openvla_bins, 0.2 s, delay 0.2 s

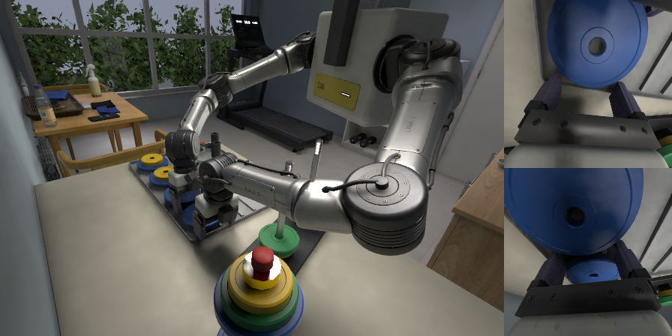R -173 100 738, 6 93 36, 77 -27 57, 80. L -97 147 660, -16 79 58, 77 -27 58, 80. Base. Camera 479, 6 -88 -48

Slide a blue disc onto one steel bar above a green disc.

132 130 124 128 128 128 217 124 126 133 128 128 128 217 128 128 128
